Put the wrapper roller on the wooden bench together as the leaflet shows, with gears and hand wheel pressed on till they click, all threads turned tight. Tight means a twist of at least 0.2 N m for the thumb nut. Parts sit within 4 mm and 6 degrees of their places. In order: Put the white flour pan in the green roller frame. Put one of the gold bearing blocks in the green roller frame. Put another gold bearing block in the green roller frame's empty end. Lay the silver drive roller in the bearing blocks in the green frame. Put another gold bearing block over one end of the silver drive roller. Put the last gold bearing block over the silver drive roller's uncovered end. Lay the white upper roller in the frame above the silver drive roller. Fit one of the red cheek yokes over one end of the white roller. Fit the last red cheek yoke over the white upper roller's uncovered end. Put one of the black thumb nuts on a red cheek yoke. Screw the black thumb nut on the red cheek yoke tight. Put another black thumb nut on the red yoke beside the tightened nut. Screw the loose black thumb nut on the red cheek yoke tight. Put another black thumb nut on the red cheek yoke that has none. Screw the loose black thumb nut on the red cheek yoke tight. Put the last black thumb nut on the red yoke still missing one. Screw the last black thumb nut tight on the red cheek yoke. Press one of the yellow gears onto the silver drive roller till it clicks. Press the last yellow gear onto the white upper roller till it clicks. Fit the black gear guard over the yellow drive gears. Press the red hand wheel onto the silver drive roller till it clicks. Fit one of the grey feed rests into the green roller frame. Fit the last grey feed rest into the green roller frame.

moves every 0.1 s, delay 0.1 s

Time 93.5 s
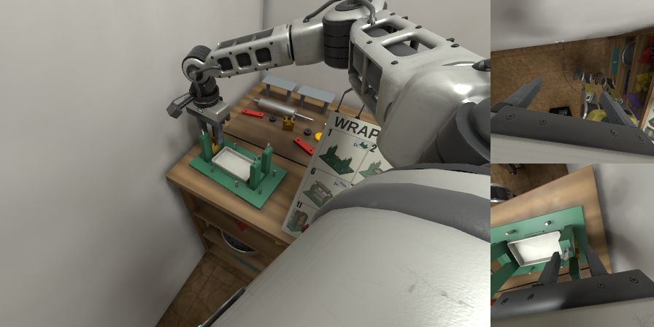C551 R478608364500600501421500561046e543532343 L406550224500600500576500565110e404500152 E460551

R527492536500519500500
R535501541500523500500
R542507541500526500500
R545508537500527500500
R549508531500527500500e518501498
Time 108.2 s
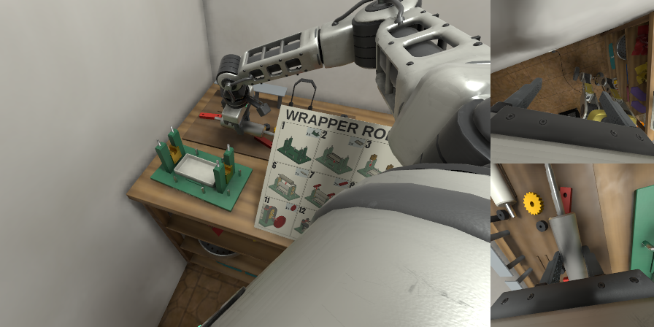C551 R499614380512596526462529412039e554532341 L406550224500600500576500565110e404500152 E460551

R487476485
R479464477
R475458471
R471456466
R468458463
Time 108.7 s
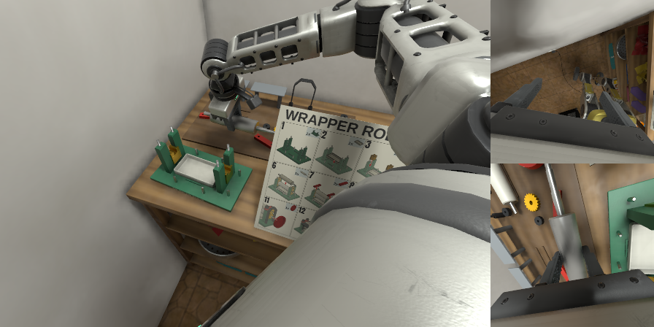C551 R490599369512596527462529412039e551526342 L406550224500600500576500565110e403500152 E460551

R465462461500501500500
R464470459e467483500
R465493460
R469517465501500500500
R481538478
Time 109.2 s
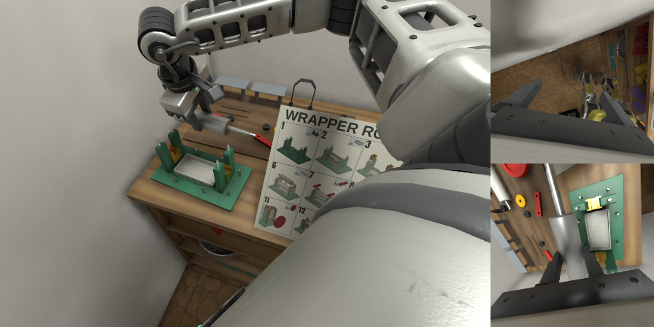C551 R473586350512596526461529413039e537521342 L406550224500600500576500565110e404500152 E460551

R492546491500500500500
R499541498
R500529499
R500513500
R500503500
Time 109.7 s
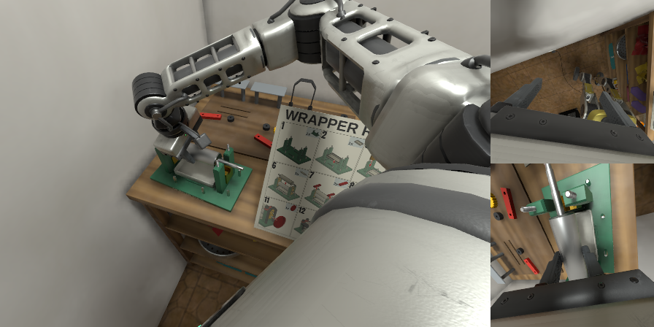C551 R468608344512596527461529413039e528531341 L406550224500600500576500565110e404500152 E460551

hold
hold
R501502499
R501506499
R501509499
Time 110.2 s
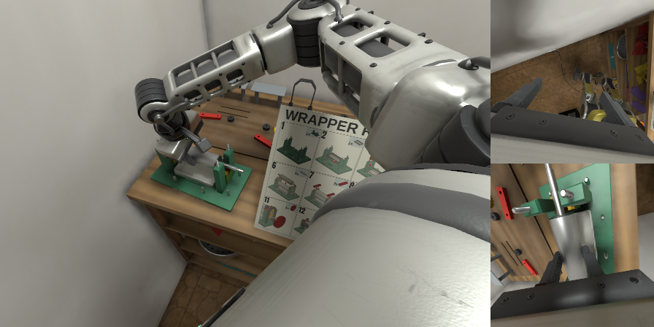C551 R468609344512596527461529413039e528532341 L406550224500600500576500565110e404500152 E460551

R500508499
R501508499
R500507500
hold
hold
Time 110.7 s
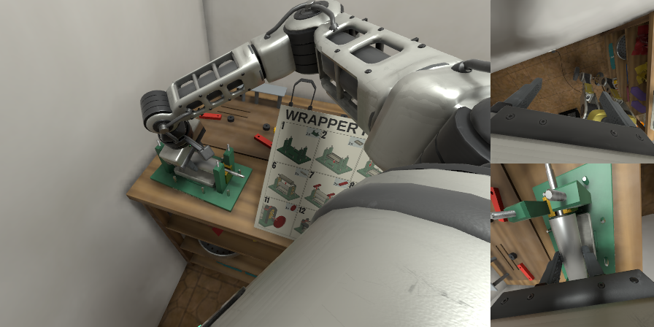C551 R468614344512596527461530413039e528535341 L406550224500600500576500565110e403500152 E460551

hold
R500501500500500500513
R500500500
hold
R500498500
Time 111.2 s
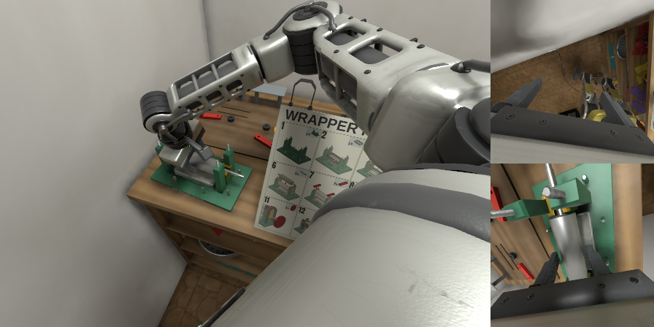C551 R468614344512596527461530413052e528535341 L406550224500600500576500565110e404500152 E460551

R501488500
R502477501
R509469508500504501500
R519469516499509503500
R533481525499515505500e540489504
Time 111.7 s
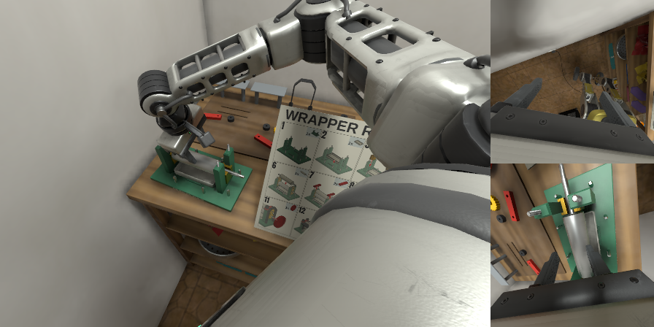C551 R472602348512596526455528415052e535529343 L406550224500600500576500565110e404500152 E460551

R545496531499521506500e549496501
R551505532499524507500e553501497
R554508529498525507500e553502493
R556508524498526507500
R557508519498527507500
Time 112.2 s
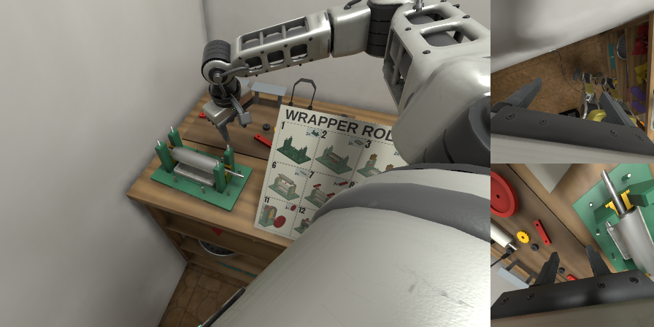C551 R499603363509598518420518443052e563528340 L406550224500600500576500564110e404500152 E460551

R559509513498527507500
R560509507498528506500
R561510500497528505500
R560509495497528505500
R559509488497528505500
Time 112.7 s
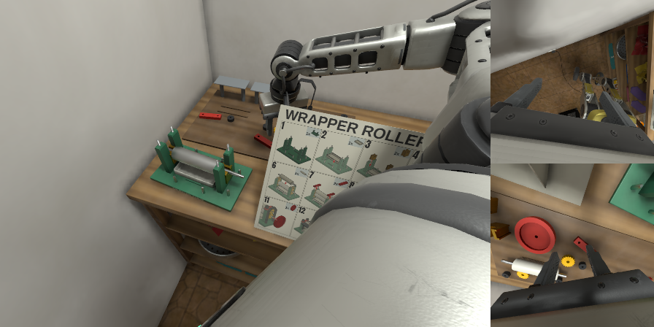C551 R532608366505599510401506491052e589530326 L406550224500600500576500565110e404500152 E460551

R558508482497527504500
R557508476497526503500
R555508473497525503500e531497456
R550508471496523503500e527497458
R543506471496520502500e522498461
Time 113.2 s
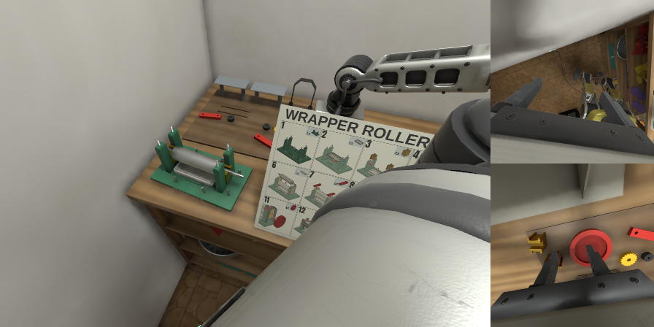C551 R562612353501600503408499538052e607528304 L406550224500600500576500564110e404500152 E460551

R533504476497515501500e515497469
R522503483498511501500e510498477
R512502491
R504501497
R500500500500500499500
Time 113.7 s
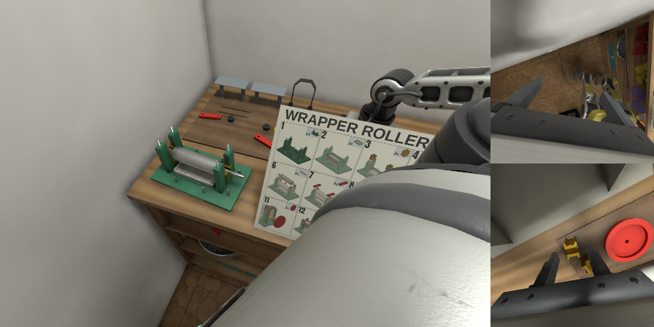C551 R573614345499600500415499553052e612528293 L406550224500600500576500565110e403500152 E460551

hold
hold
R501506500500500500494
R502512501500499500500
R502515501
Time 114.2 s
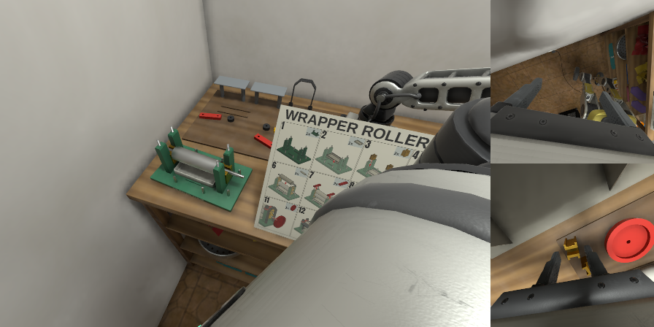C551 R573616345500600500415500553046e611528294 L406550224500600500576500565110e404500152 E460551

R501514501
R500512501
R500509501
R500505500
hold
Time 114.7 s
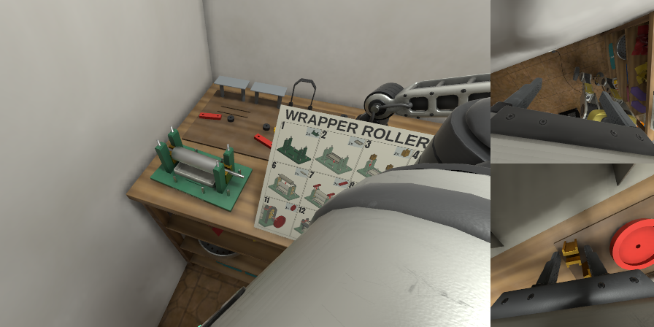C551 R573622346500600500415500553046e610528297 L406550224500600500576500565110e404500152 E460551

hold
hold
R500500500500500500473
hold
hold
hold
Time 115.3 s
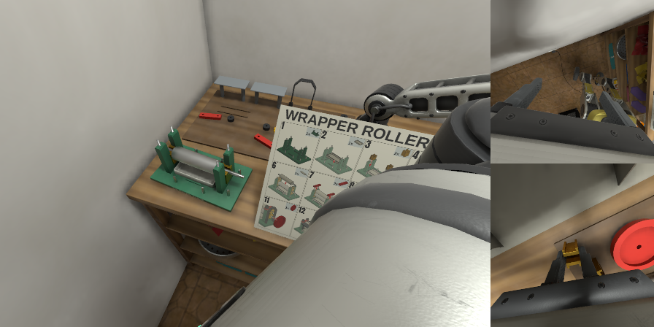C551 R573622346500600500415500553026e610528297 L406550224500600500576500565110e404500152 E460551

hold
R500499500
R498493500500498500490
R493484502500495500500
R482477507500486500500
R470472512500477500500
R459469515500469500500e489504522
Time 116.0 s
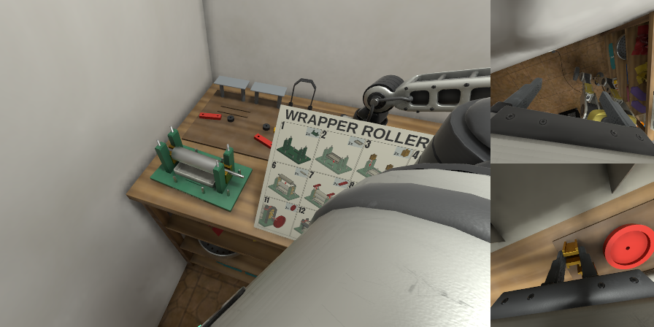C551 R568615348500600500408500539026e609527299 L406550224500600500576500565110e403500152 E460551

R453467516500465500500e485506528
R450467516500462500500
R449469515500461500500
R448471513500461501500
R447471511500460501500
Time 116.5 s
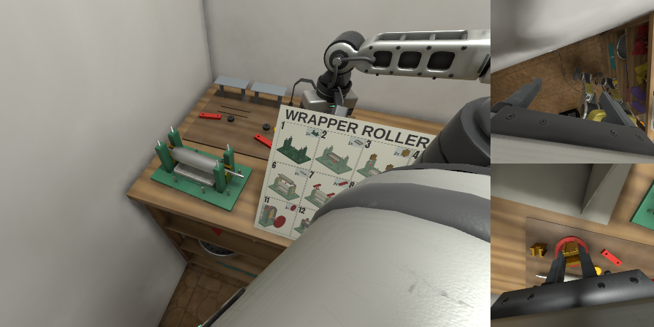C551 R542597356500600500404500472026e598529317 L406550224500600500576500565110e404500152 E460551

R446473510500459500500
R445475508500459500500
R443477506500458500500e457492530
R443479505501457501500e455490527
R442482502500456501500e452490524
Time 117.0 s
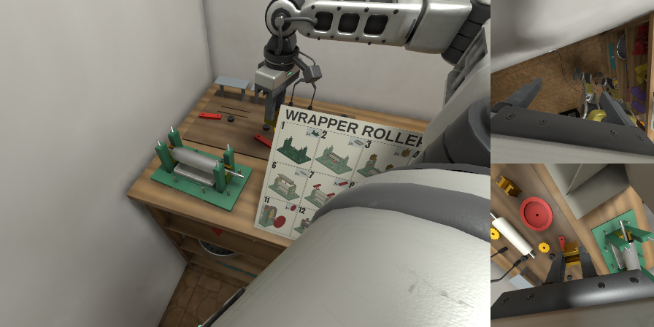C551 R512584360500600500452500413026e576526334 L406551224499600500576500565110e403501152 E460551

R442484500500456500500
R440486498500455500500
R440489495500455501500
R440492493500455501500
R440495491501455501500
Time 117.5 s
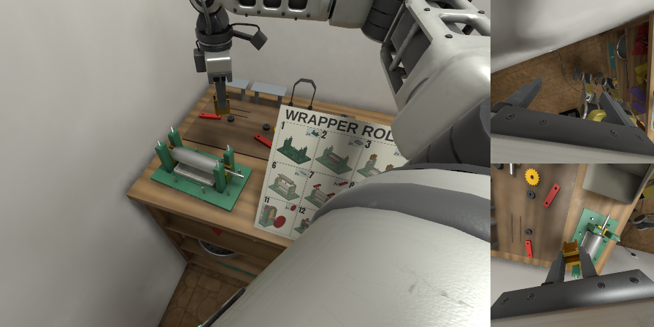C551 R480577359500600499533499405026e547523342 L406550224500600500576500565110e404500152 E460551

R441501489501455500500
R444508488500458500500
R454521489500466501500
R467532492500475501500
R483532496500486500500
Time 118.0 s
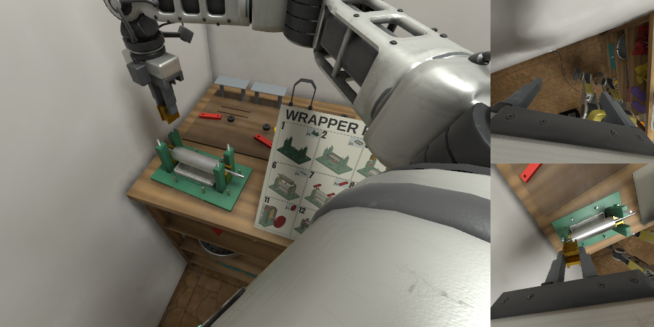C551 R451582353500600500588500452026e521527340 L406550224500600500576500565110e404500152 E460551

R494525498500494500500
R499514500
hold
hold
hold
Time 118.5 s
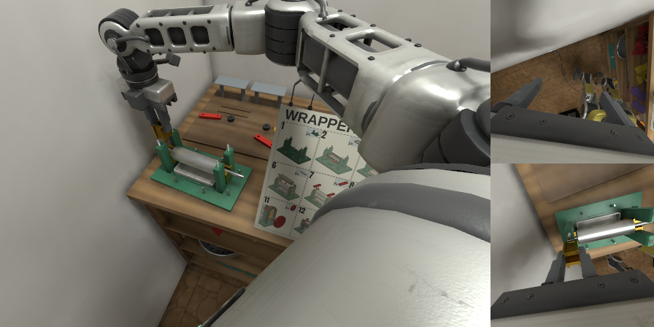C551 R448592353500600500592500460026e519530339 L406550224500600500576500565110e404500152 E460551

R501504499
R501508499501501500500e502500500
R500511500e499500500
R500511500e499504499
R500512500e501507499
R500511500
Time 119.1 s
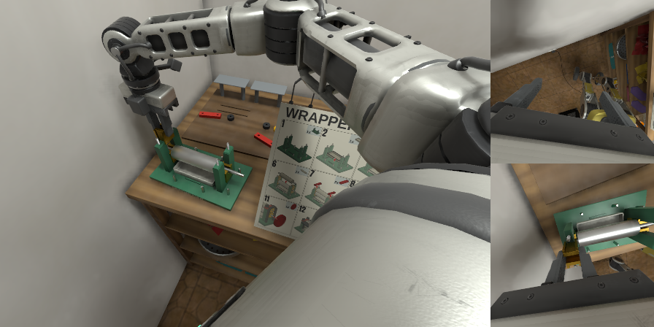C551 R448597352500600501591500459026e518532339 L406551224500600500576500565110e404500152 E460551

R500514499
R500511499
R500510499
R500509499
hold
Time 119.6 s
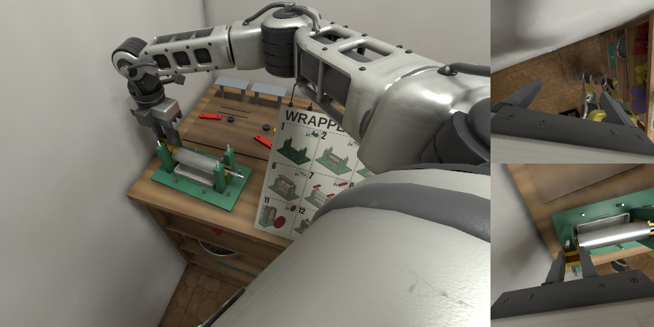C551 R448604352500600501591500459026e518536338 L406551224500600500576500565110e403501152 E460551

R499501499
hold
hold
R500500499500500501520
hold
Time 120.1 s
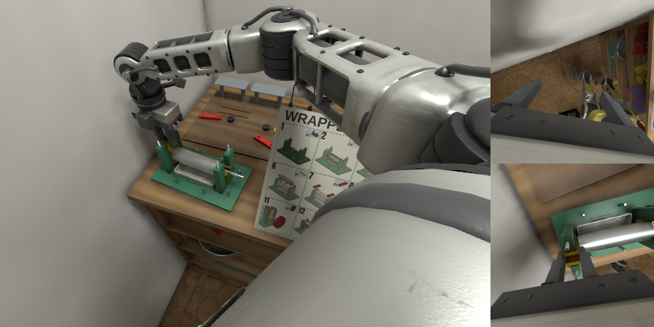C551 R448605352500600501591500459038e518536338 L406551224500600500576500565110e403501152 E460551

R501500500
R501498501
R501488501
R502477501500501499500
R510470504500504500500
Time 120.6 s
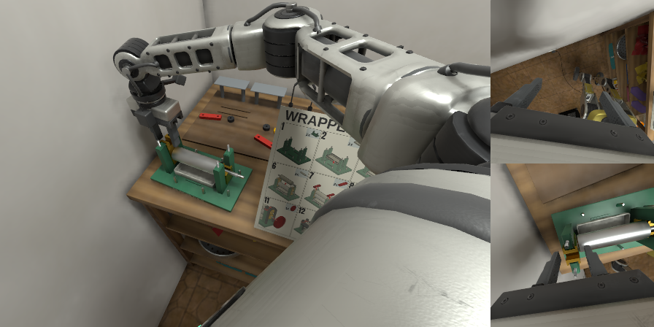C551 R449600353500600501591500459046e519534339 L406551224500600500576500565110e403501152 E460551

R522470509500507500500
R539483516500512500500
R551499519500516500500
R558509519500518500500
R558512517500518500500
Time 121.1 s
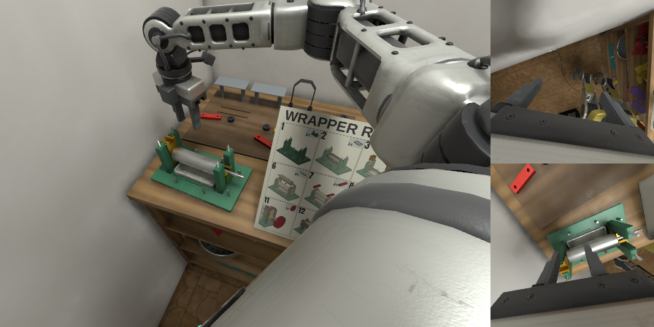C551 R470593360500600501579501438046e540530343 L406551224500600500576500565110e403501152 E460551

R559512515499519500500
R559512513499519499500
R560512511500519499500
R560512509500518500500
R560512506500518500500
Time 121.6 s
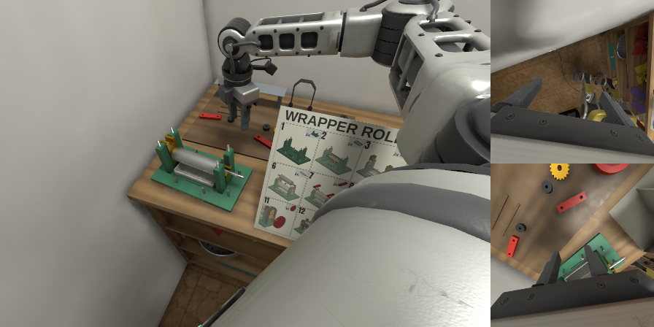C551 R503600367500600501552501415046e568532338 L406551224500600500576500565110e403501152 E460551

R560512504500519500500
R560512502500519500500
R561512500500519500500
R561512497500519500500
R560512495499518500500
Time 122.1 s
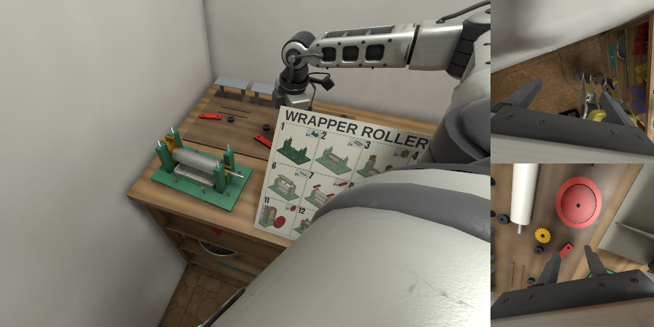C551 R536607368500600501519501402046e590531325 L406551224500600500576500565110e403501152 E460551

R560512493499518500500
R559511492500518499500e527495470
R556510489500517499500e524497470 Le500502500
R550510489500515500500e520497473
R538507491500512500500e514496479
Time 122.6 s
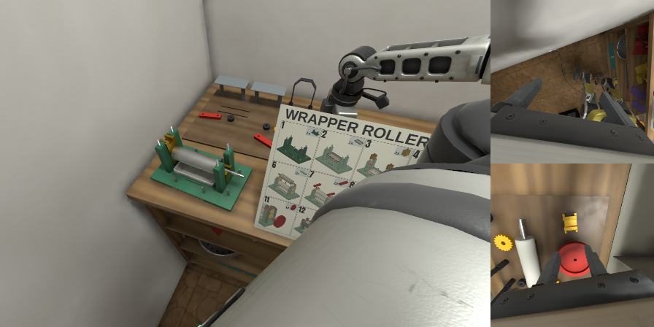C551 R566612363500600501487501401046e604528309 L406550224500600500576500565110e403501152 E460551

R527505493500508500500
R514503497500504500500
hold
hold
R499500500
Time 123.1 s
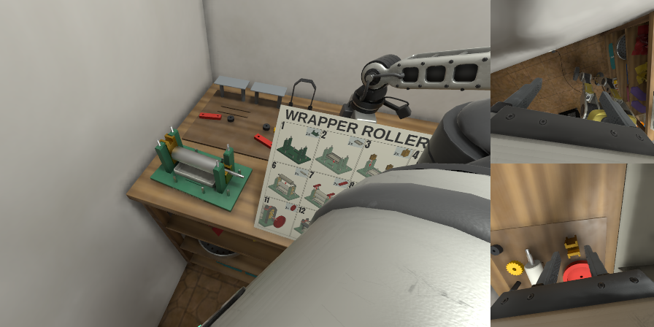C551 R574614361500600500479500402046e606527305 L406550224500600500576500565110e403501152 E460551

hold
hold
R499505500
R499511500
R500514500
R500514500
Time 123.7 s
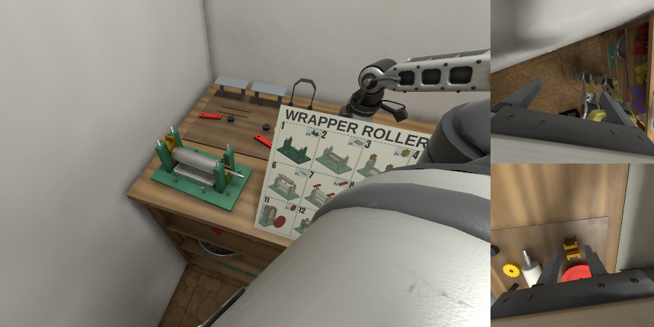C551 R573617361500600500479500402046e605527307 L406550224500600500576500565110e403501152 E460551

R500512500
R500510499
hold
R500501500
hold
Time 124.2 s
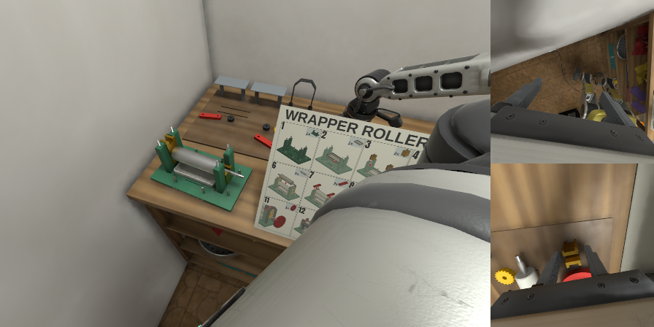C551 R573621361500600500479500402046e604527309 L406550224500600500576500565110e403501152 E460551

hold
R500500500500500500473
hold
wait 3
R500499500
R500492500500500500490
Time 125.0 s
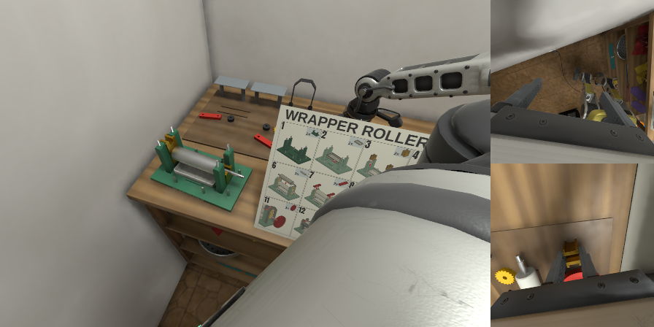C551 R573621361500600500479500402026e604527308 L406550224500600500576500565110e403501152 E460551

R498482500
R490471501500496500500
R479464503500492500500
R467461504500487500500
R459460504500483500500
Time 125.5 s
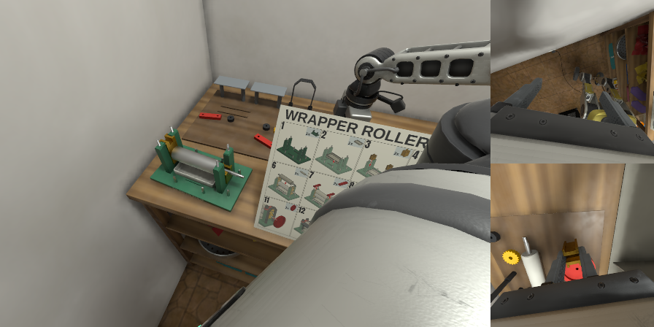C551 R565606362500600500491500400026e605527307 L406550224500600500576500565110e403501152 E460551

R454461503500481500500
R451463501500480500500
R449466497500479500500
R449468494500478500500
R448471491500477500500
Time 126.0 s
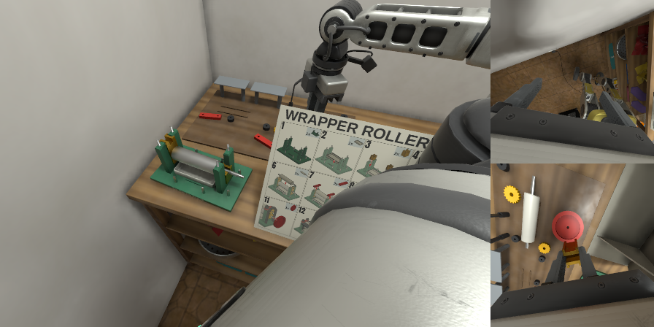C551 R539587361500600501529501404026e597528318 L406550224500600500576500565110e403501152 E460551

R447474488499477500500
R446478484499476500500e469496527 Le500500500
R447482480500475500500
R448486476501475500500
R448492471500475501500
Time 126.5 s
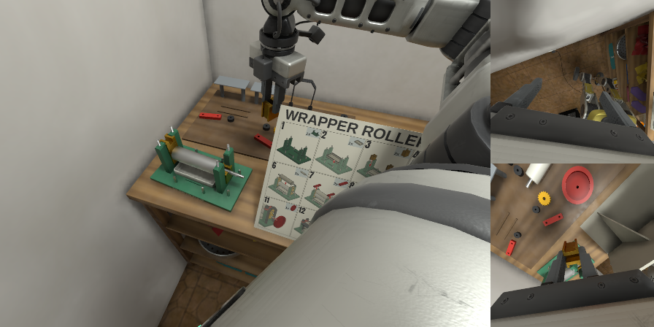C551 R510576352501600501569500427026e579527333 L406550224500600500576500565110e403501152 E460551

R450501468499476501500
R454510467499477500500
R464523472500481500500
R475533480500487501500e476508507
R487533489500493501500
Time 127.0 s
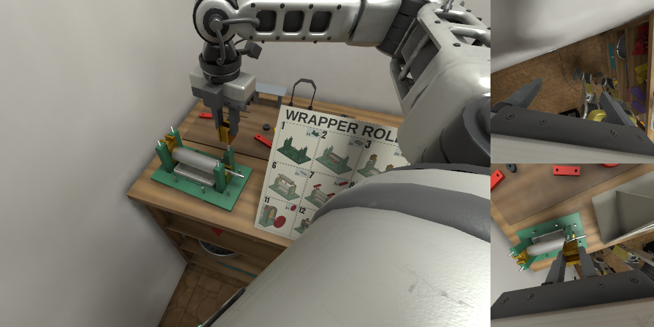C551 R488584337500600500591500458026e560529340 L406550224500600500576500565110e404501152 E460551

R496525495
R500513499500500500500
R500503500
hold
hold
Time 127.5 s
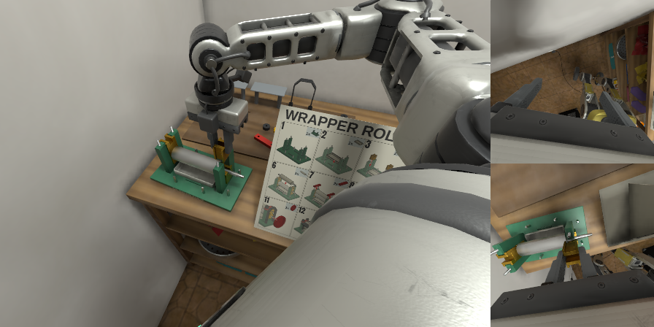C551 R487591335500600500591500460026e559531341 L406550224500600500576500565110e403501152 E460551

R501504500
R501508500
R501511500
R500512500
R500513500
R500512500
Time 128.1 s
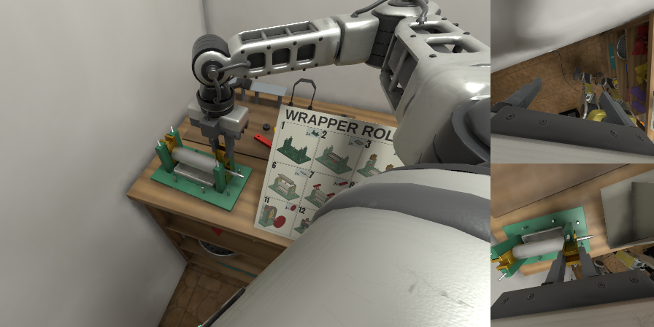C551 R487597335500600500591500460026e558534341 L406550224500600500576500565110e403501152 E460551

R500512500
R500512500
R500510500
R500508500
R500505500
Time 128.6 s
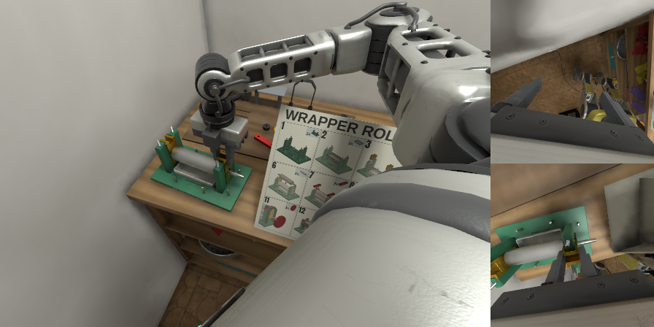C551 R487603335500600500591500459026e558536340 L406550224500600500576500565110e403501152 E460551

hold
hold
R500500500500500500534
hold
hold
